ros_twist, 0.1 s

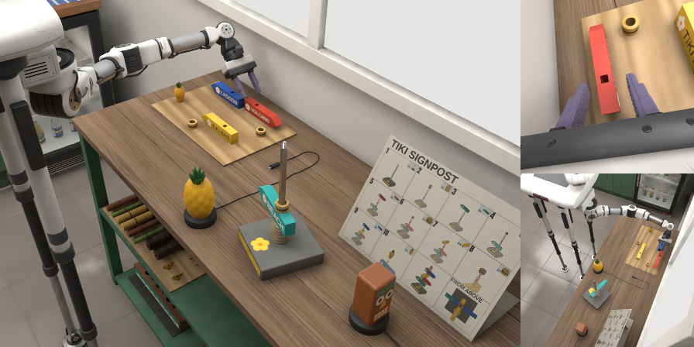R 895 40 87, 1 -70 -71, -100 0 -1, 50. Base. Camera -101 -1319 1035, 48 63 -61, 80 -60 1

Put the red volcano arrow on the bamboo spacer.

twist: {linear: {x: 0.009, y: 0.006, z: -0.001}, angular: {x: 0.00, y: 0.00, z: 0.00}}
gripper: {position: 0.050}
cmd_vel: {linear: {x: 0.000, y: 0.000}, angular: {z: 0.00}}
